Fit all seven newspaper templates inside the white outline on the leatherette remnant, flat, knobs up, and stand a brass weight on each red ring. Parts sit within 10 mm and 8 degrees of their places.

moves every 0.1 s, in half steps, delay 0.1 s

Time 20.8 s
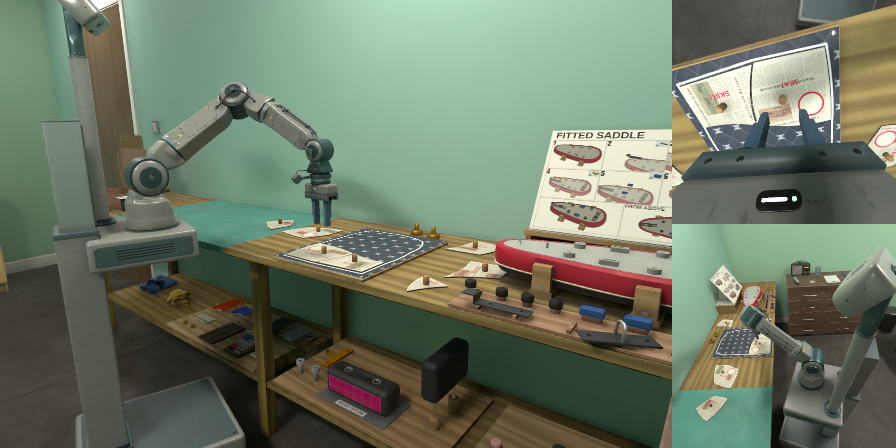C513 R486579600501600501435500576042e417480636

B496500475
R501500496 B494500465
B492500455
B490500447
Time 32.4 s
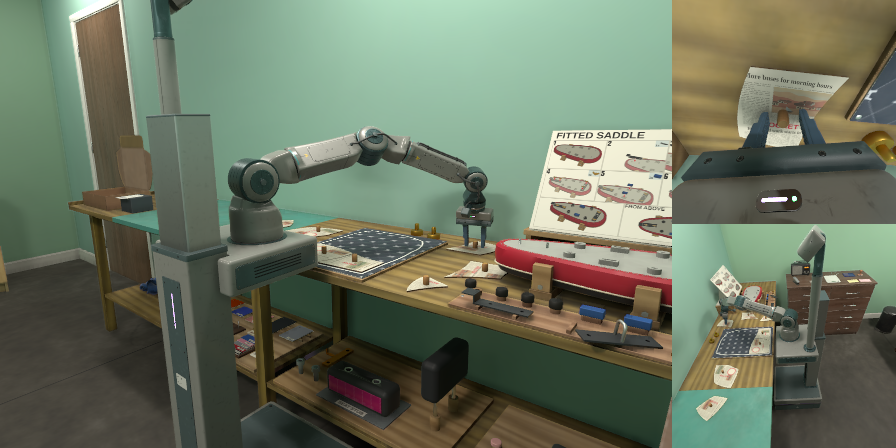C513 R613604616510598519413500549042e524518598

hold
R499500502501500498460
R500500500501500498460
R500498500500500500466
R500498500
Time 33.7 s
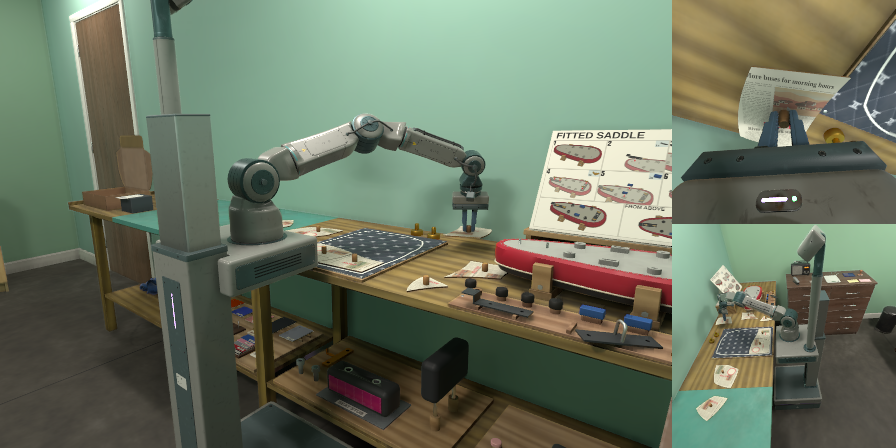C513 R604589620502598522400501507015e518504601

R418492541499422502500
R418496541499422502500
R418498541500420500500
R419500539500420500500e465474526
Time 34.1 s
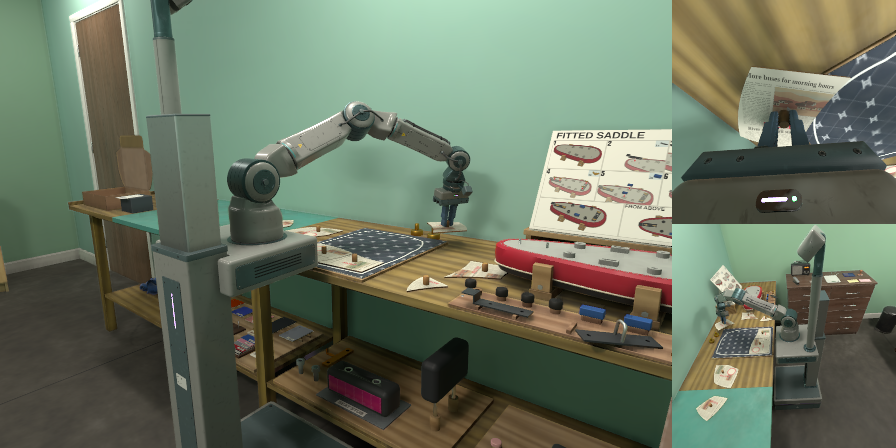C513 R587588629490598519412501452015e511496605

R419500539500420500500e463476528
R419500539499422502500
R419498539499422502500
R420498537500422500500
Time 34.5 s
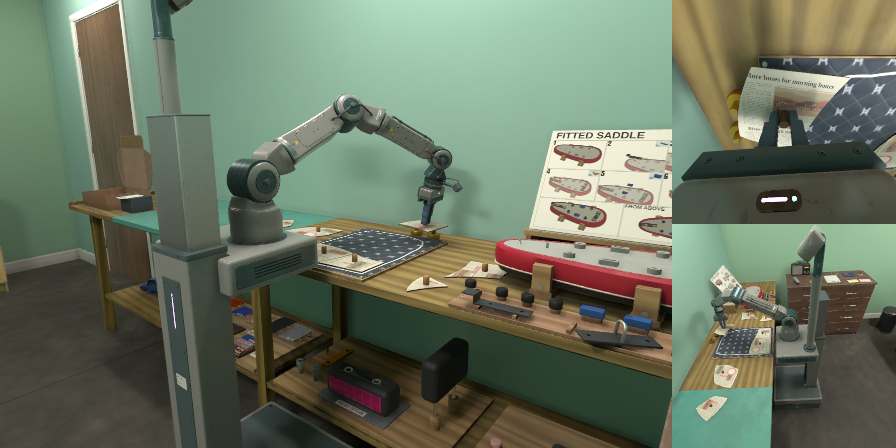C513 R570588637482598511452501412015e503491610

R422498538500420500500
R423500537500420500500
R422500538499422502500
R422500538500422500500
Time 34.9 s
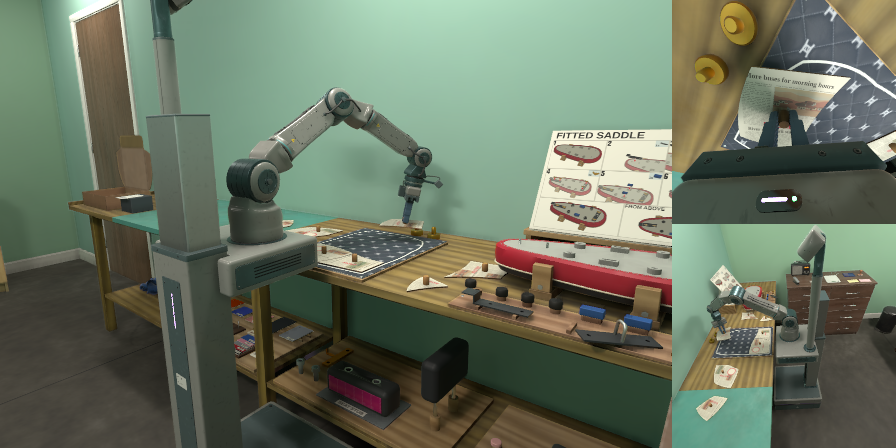C513 R554588644480598499508501400015e495486614

R425500538500422500500
R425502538500422500500e452484523
R428508537500422500500
R434518535500426500500
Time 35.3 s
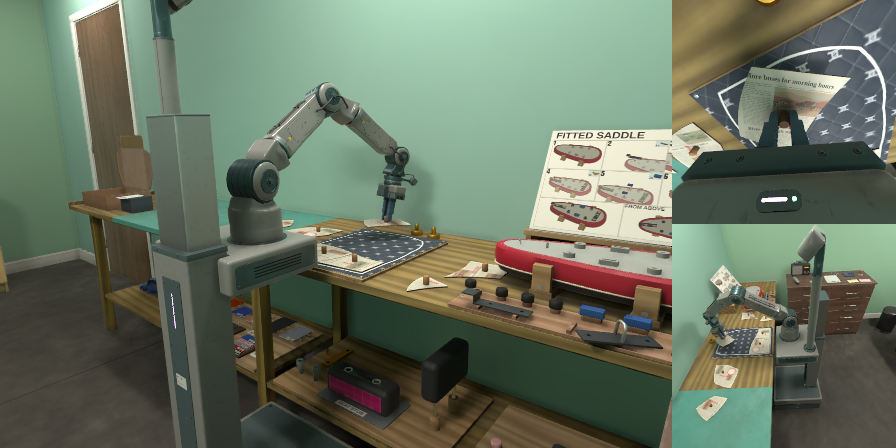C513 R540588651483598490554501416015e488483617

R446528528500434500500
R469540517500454500500
R487544505500476500500
R500530500
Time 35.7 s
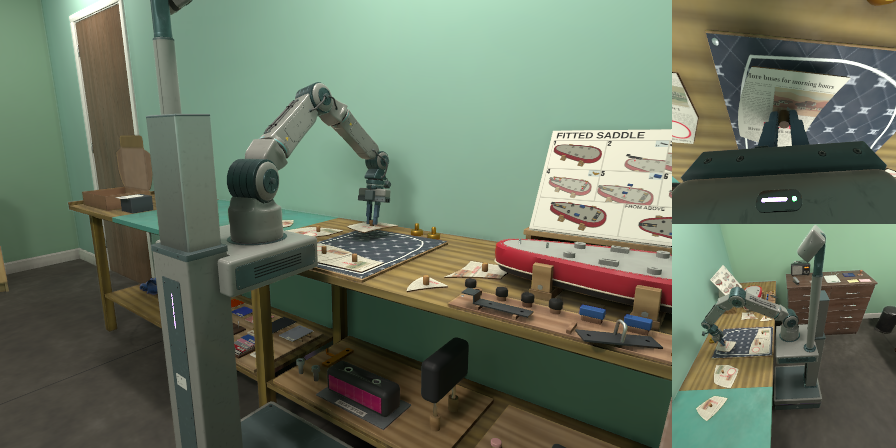C513 R528594657490598483586500449015e482483621

R501512498
R500500500500500500500
hold
R502500501
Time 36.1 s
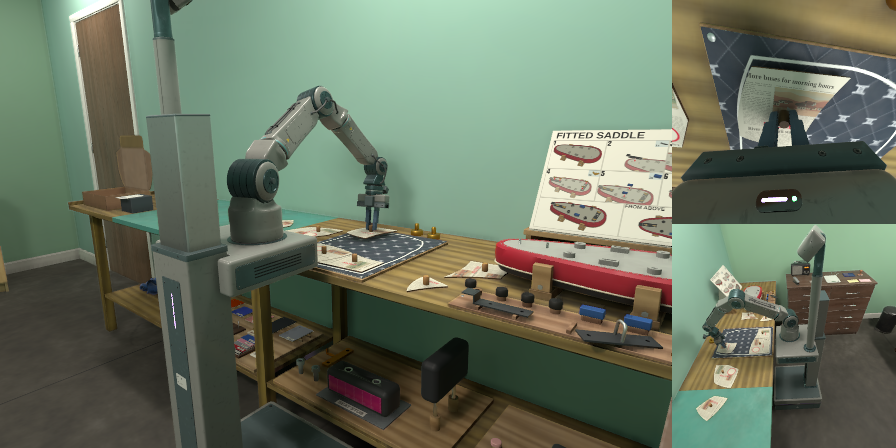C513 R528598657490598483588500452015e483485622

R502504501
R502508501499500502500
R502512501
R500512500
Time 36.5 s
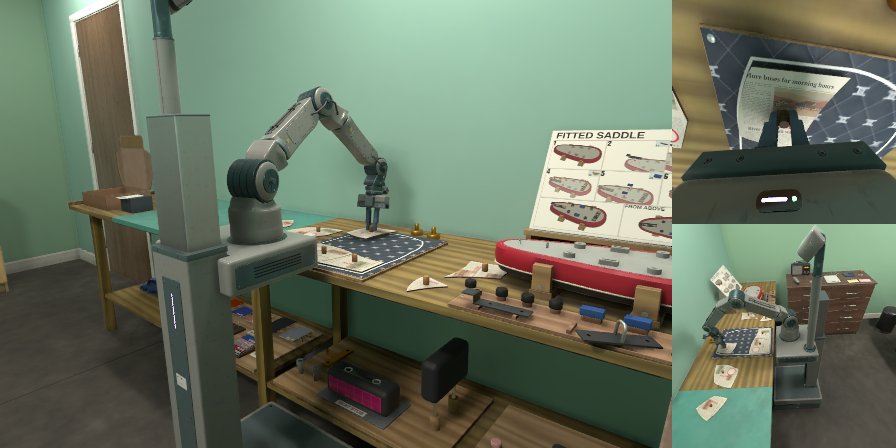C513 R528599657490598483588500453015e483486623

R500510500
R500508500500500500527
hold
hold
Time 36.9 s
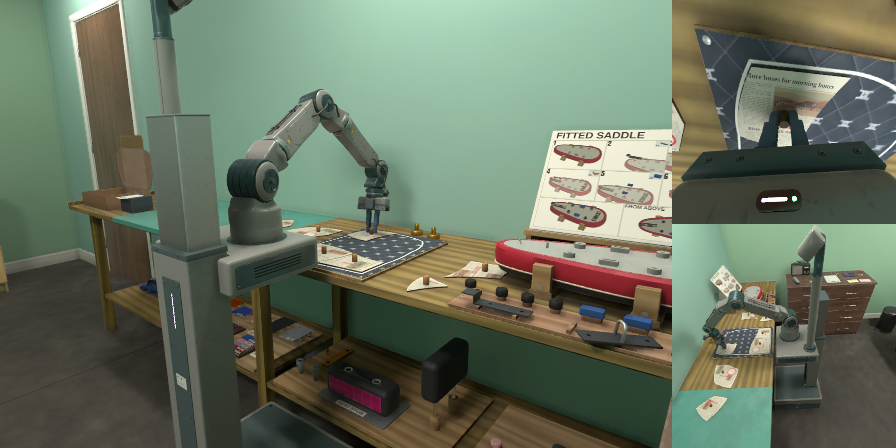C513 R529601658490598482588501453027e484487623

hold
hold
hold
R498474499
R493450503
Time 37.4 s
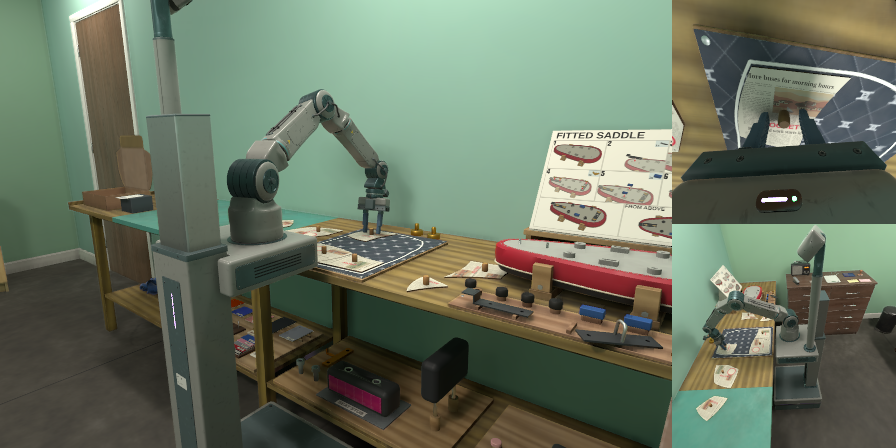C513 R529601658490598482588501453042e484487623

R471442521504500498500
R443452543504500498500
R423468561504500498500
R416484566504502498500
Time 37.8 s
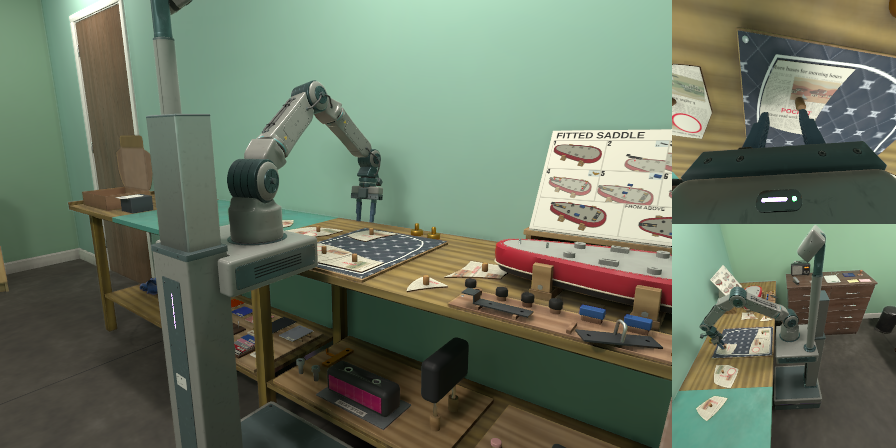C513 R521590663491598484588501453042e478481621

R414494567505502496500
R412498568505500496500
R412500568504500498500e447506524
R413502569506500499500e447510524
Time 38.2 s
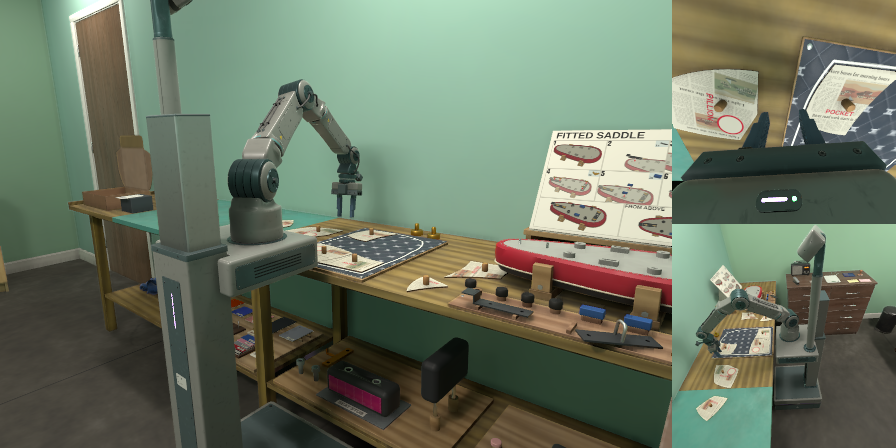C513 R502589677493599488588500452042e468479625

R413500569506500499500
R412500568507500497500
R414500567
R414500567504500498500
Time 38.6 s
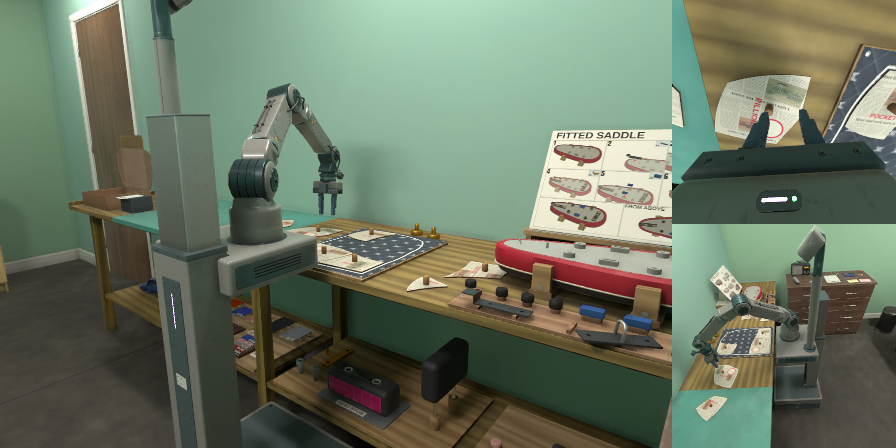C513 R482589693495599492588501452042e455482631

R413500569505500496500
R412500568507502497500
R413500566507502497500
R414500567
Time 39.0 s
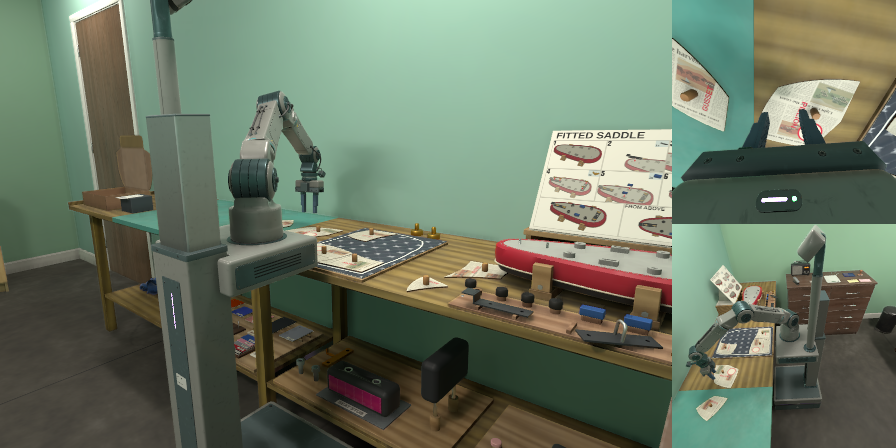C513 R466589705496600495587501451042e448486634

R413500569504500498500
R413500569507500497500
R416500565507500497500
R419500561507500497500
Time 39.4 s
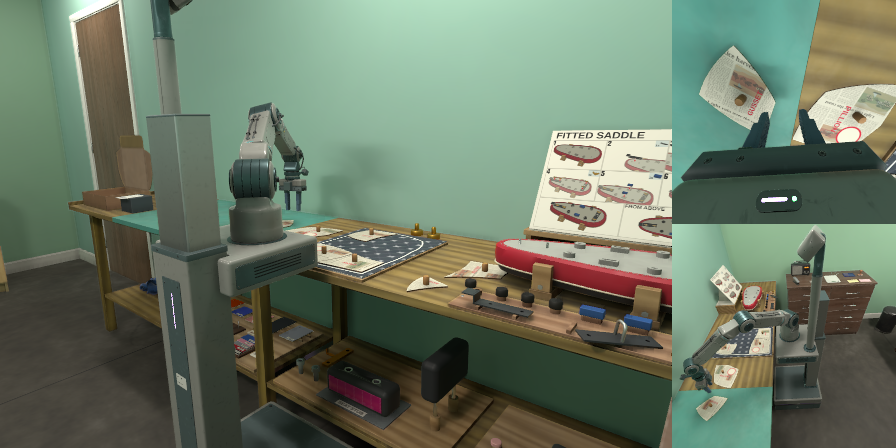C513 R445588721498600498587501451042e437498640

R431500554
R444500542503500499500
R470500523503500499500
hold
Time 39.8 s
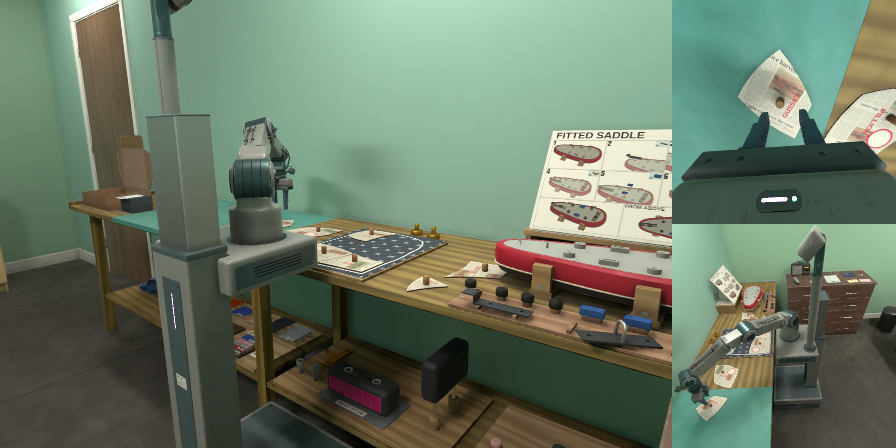C513 R434589729499600500587501451042e433508644

hold
hold
hold
R500500500
R499514502
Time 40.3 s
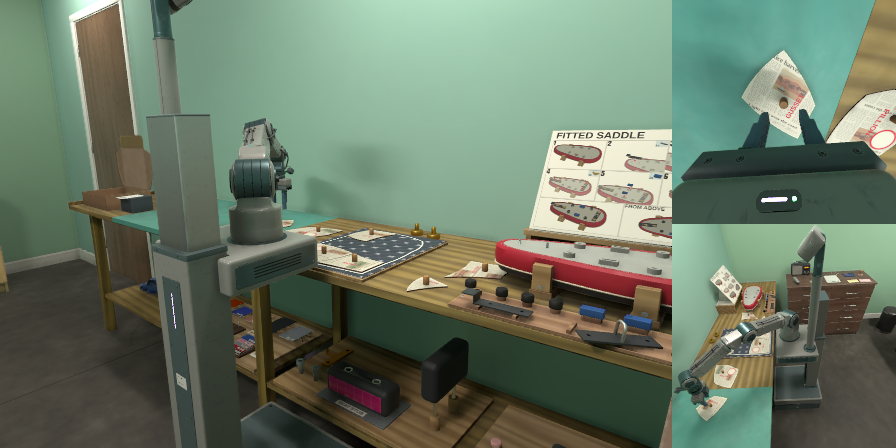C513 R434589729499600501587501451042e433508644

R499540502
R499560502
R500564500
R500552500
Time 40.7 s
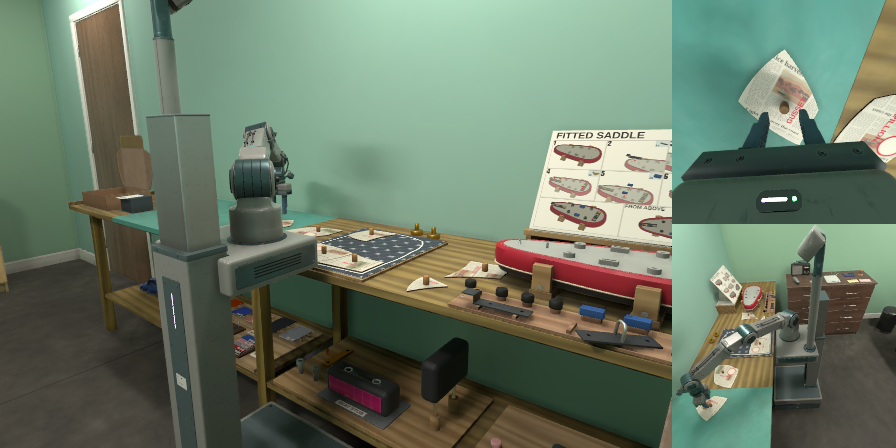C513 R433596730499600501587501451042e433512645

R500536500
R500520500
R500508500
hold
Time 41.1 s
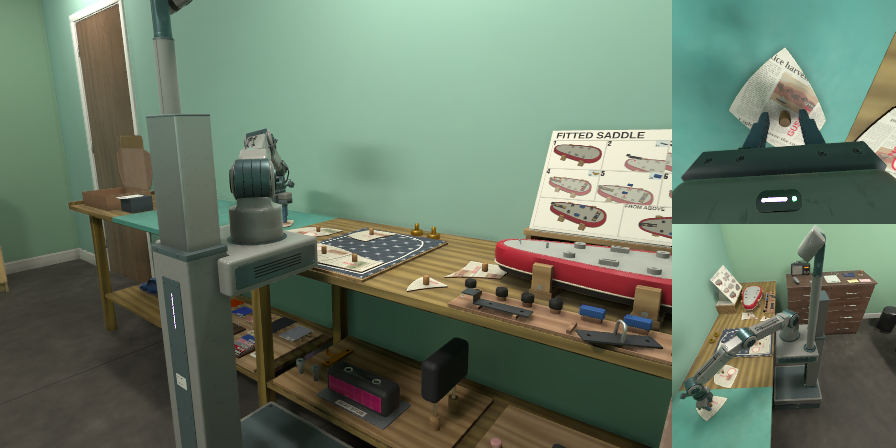C513 R433604730499600501587501451042e433517646

hold
R501500498500500500460
R501500498500500500460
R500500500500500500475
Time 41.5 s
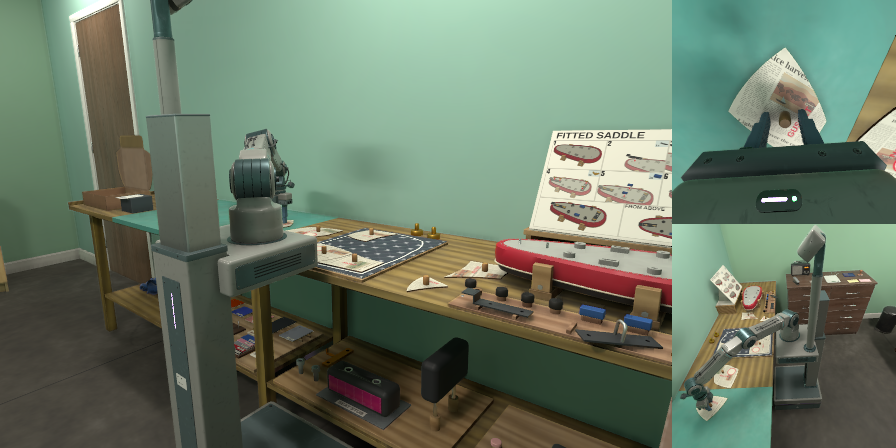C513 R434604730499600501587501451016e433517646

hold
R500494500
R500472500
R505448496500504500500
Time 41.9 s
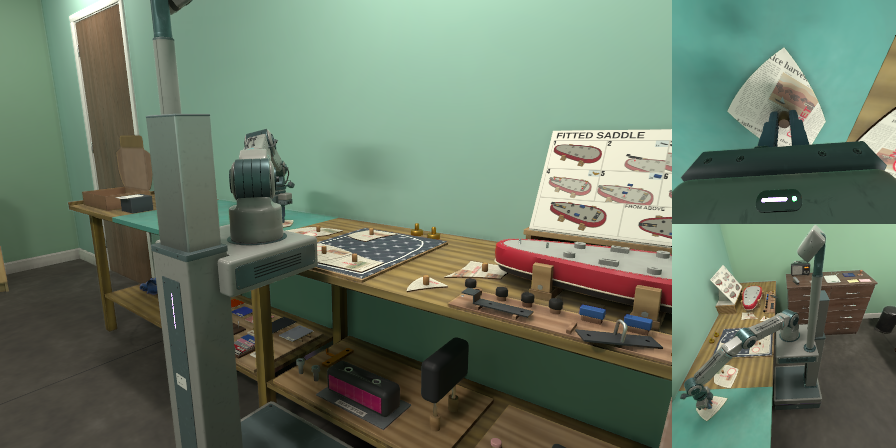C513 R433604730499600501587501451015e433517646

R523430482500512500500
R545430463500520500500e502416477
R569446446500524500500
R583470433500524500500
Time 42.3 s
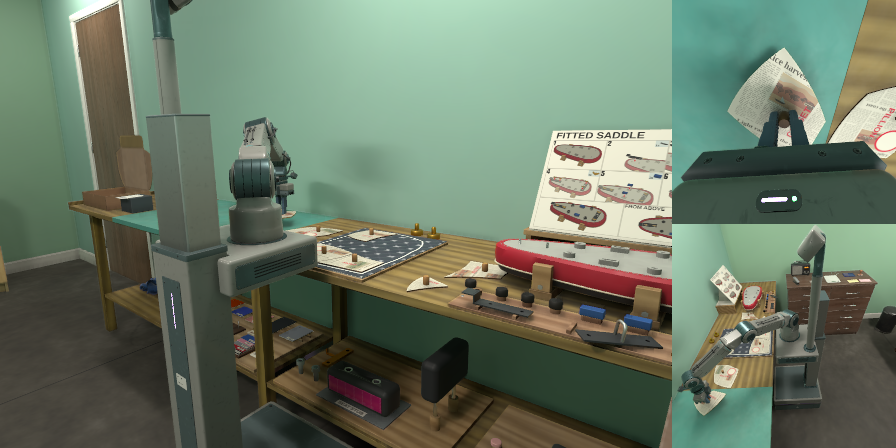C513 R438592726499600501583501444015e433505643

R589488428498524499500
R590496426497524501500
R589500428500526500500
R589500428500526500500
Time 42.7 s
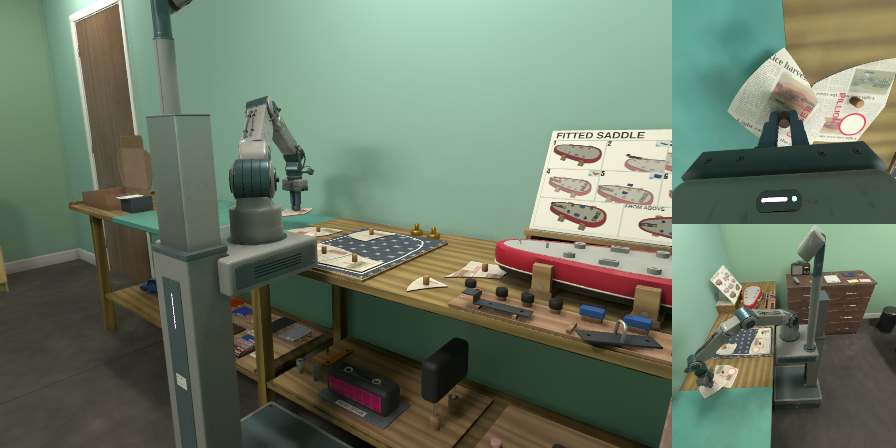C513 R455588712499600501572501431015e438489636

R587498427500524500500
R587498427498524499500
R587498427498524499500
R589500428500526500500
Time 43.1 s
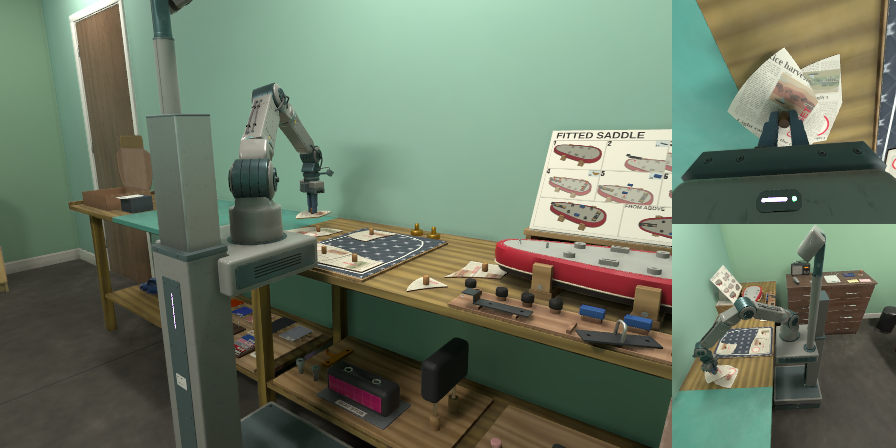C513 R474588697500600501558501419015e445480630

R589500428500526500500e536478479
R589500428500524500500e535482481
R587498427500524500500
R587498427500524500500
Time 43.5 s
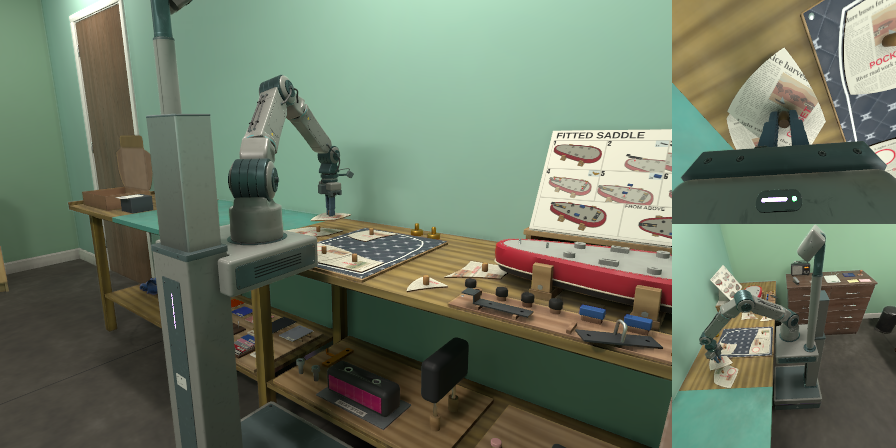C513 R493588683500600501543501410015e453475625

R587500427500526500500
R589500428498526499500
R589500428498524499500
R589498428500524500500
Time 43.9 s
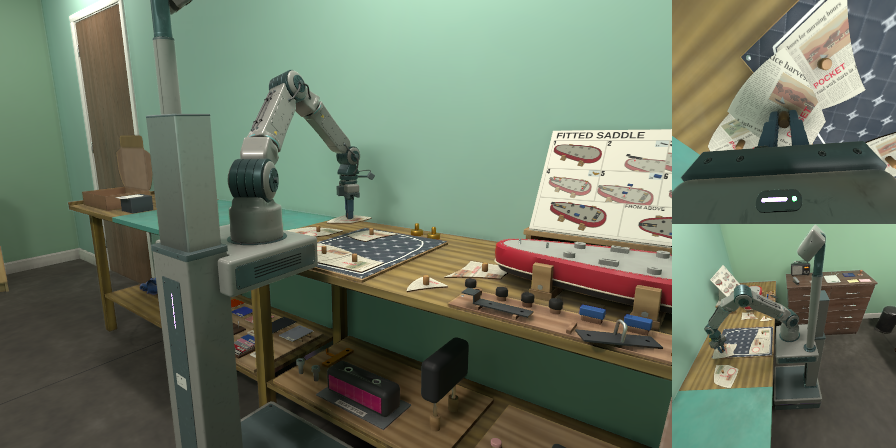C513 R513588666500600501524501403015e465472620

R587500427500524500500
R587500427500526500500
R586502428500526500500
R588506430500524500500e548514487
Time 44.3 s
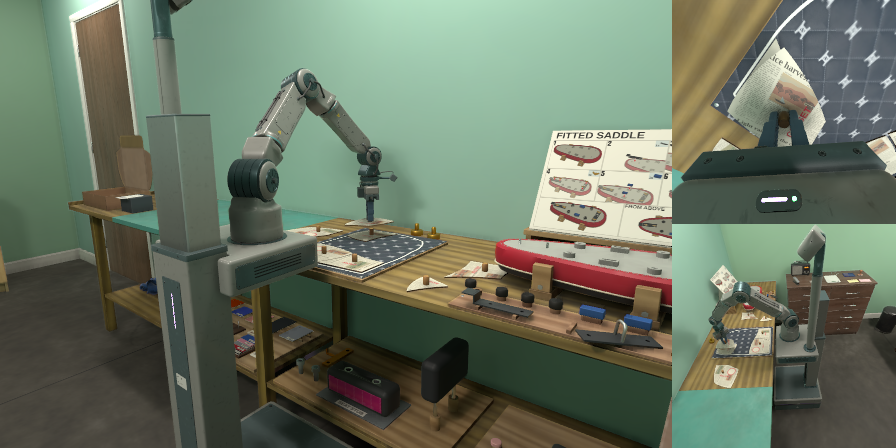C513 R532588651500600501506501400015e476473616

R580516434500522500500
R569528443500520500500
R543542466498514499500
R516548487498508499500
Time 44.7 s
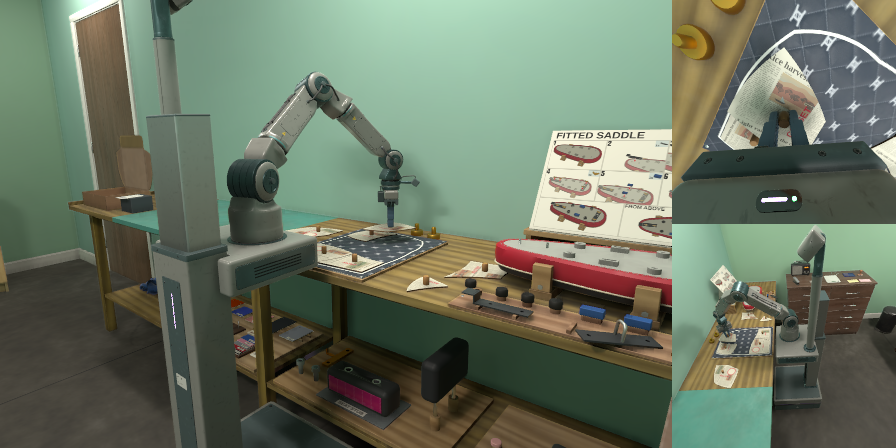C513 R546592639500600501492501400015e483476614

R500532500
hold
R500500500
hold
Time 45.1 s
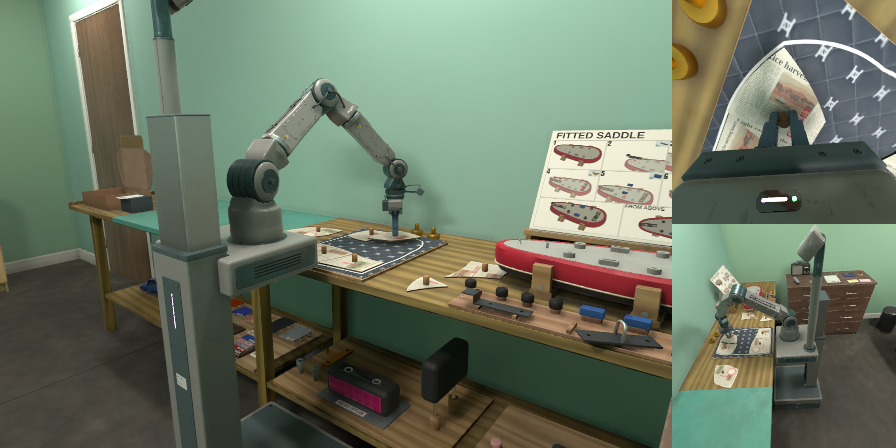C513 R548598637501600500488500401015e487480616

hold
R500504500
R500508500
R500512500
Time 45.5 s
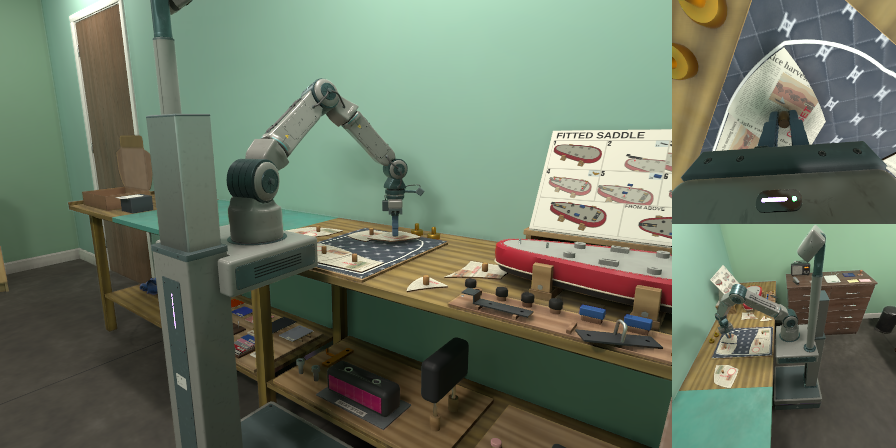C513 R548598638501600500488500401015e487481616

R500512500
R500510500
R500508500503500499527
hold
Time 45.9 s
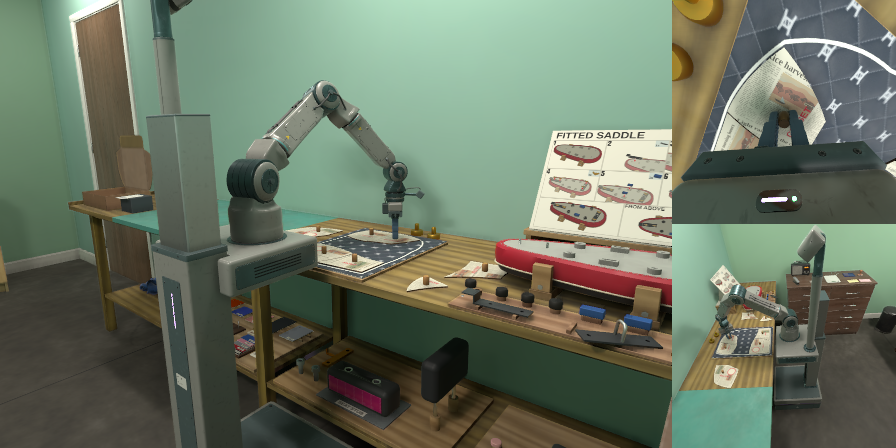C513 R548601638501600500488500401015e488482617

R500500500500500500500
R500500500
hold
hold
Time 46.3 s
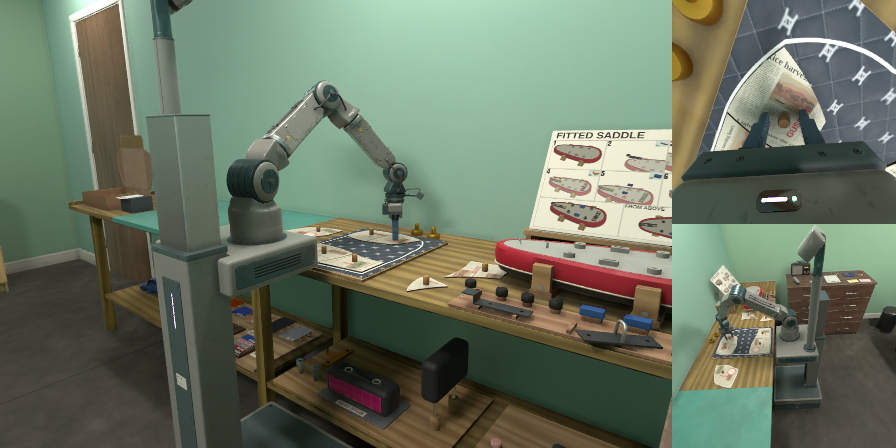C513 R548602638501600501488501401042e488482616

hold
hold
R500474500
R493448503
R467438523
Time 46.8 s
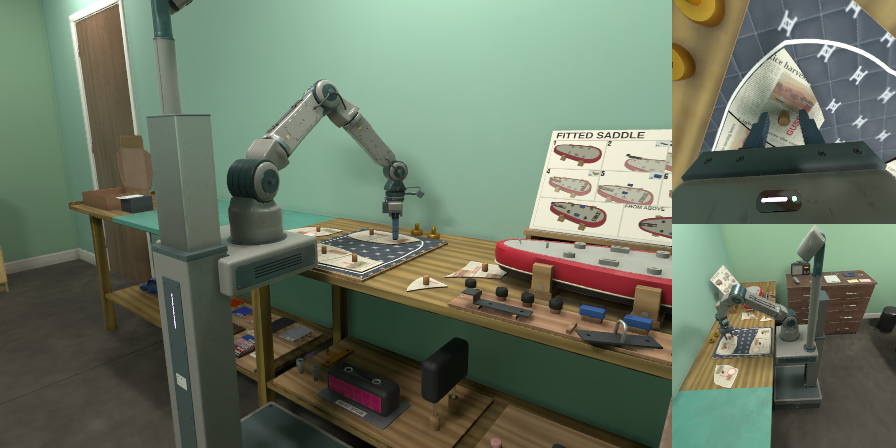C513 R549598638501600501488501401042e488481616

R438450544500502500500
R419468561
R411484565
R407494567499502502500
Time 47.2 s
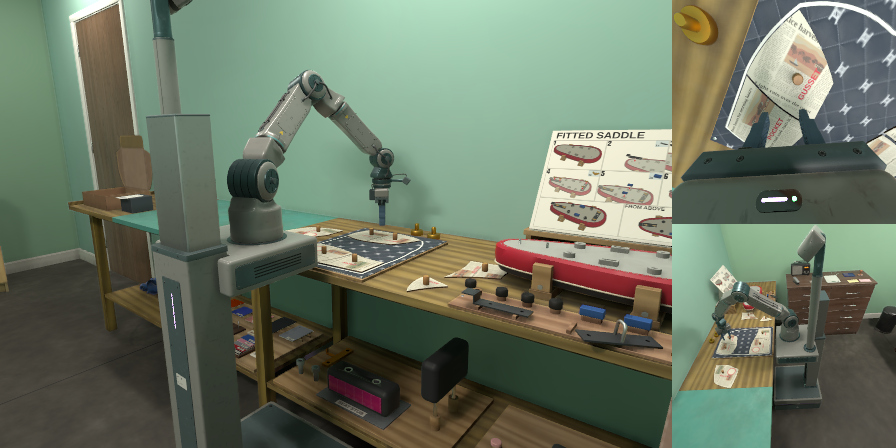C513 R535589647501600501487501401042e477474616

R408498570e436498526
R409500568500502500500e437500524
R407502567e439502521
R408500565500502500500e441504518
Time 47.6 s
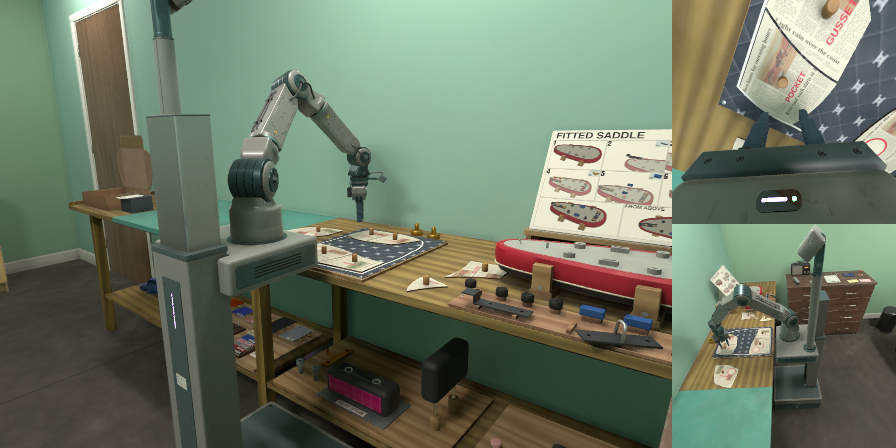C513 R516589661501600501486501401042e464473621

R409500568e441508518
R409500568502502501500e443510519
R409500568
R411500565500502500500
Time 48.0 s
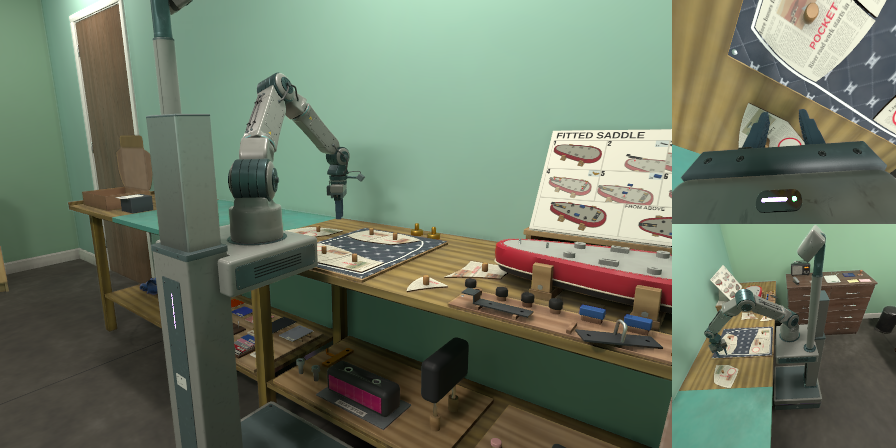C513 R497589675500600501485501401042e451474625

R415500563
R425500555
R441500542
R467500523502502501500
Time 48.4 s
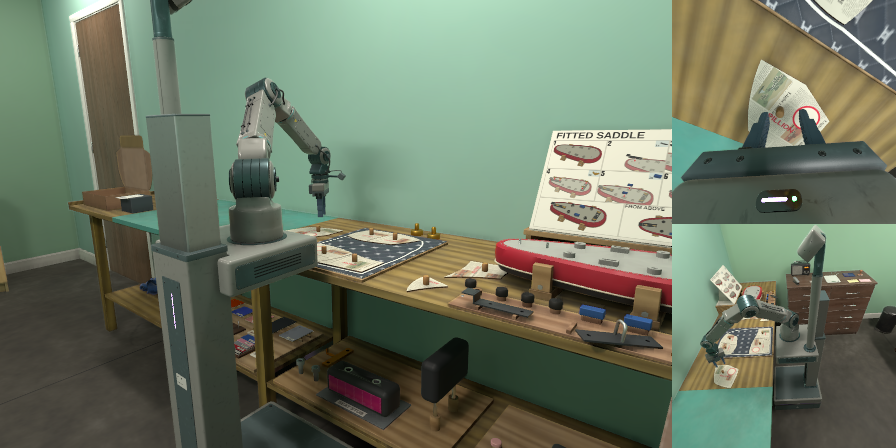C513 R479589688500600501484501401042e439478629

R487500508
hold
hold
hold
R503526499
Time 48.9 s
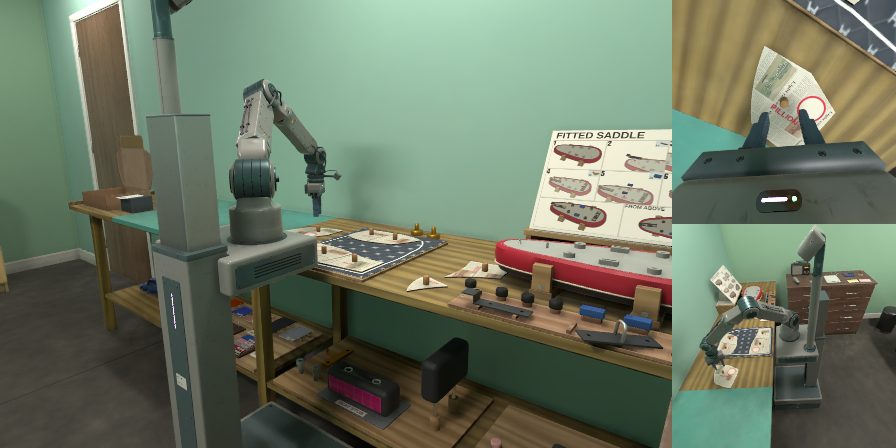C513 R477589689500600501483501401042e439478629

R503552499
R503566499
R500560500
R500544500
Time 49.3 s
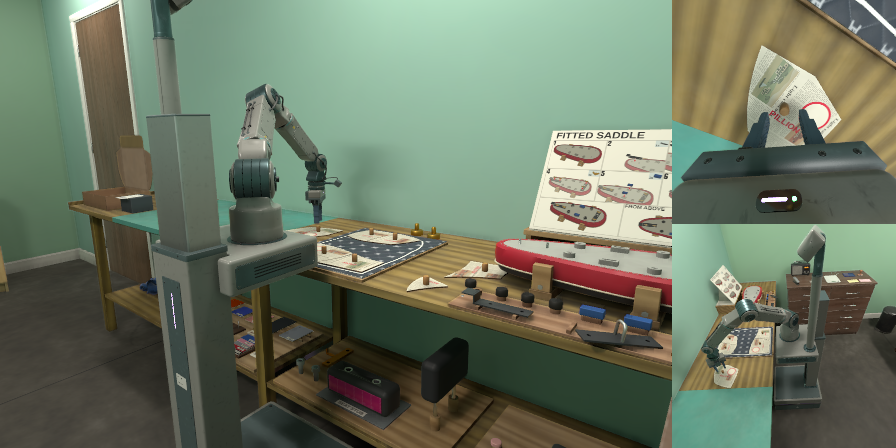C513 R477599689500600501483501401042e440484633

R501528498
R500512500
hold
R500500500
